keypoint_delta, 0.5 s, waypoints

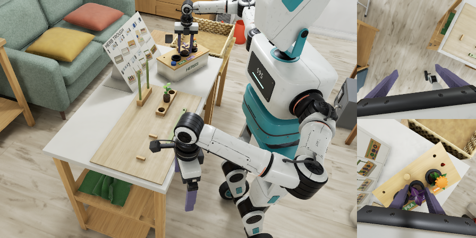R 74 947 1533, 0 100 -1, 100 0 2, 54. L 46 786 506, 0 100 0, -22 0 98, 128. Base. Camera 1874, 3 70 71, 100 -4 0

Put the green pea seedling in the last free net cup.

R498423494 L500500500 B500500500
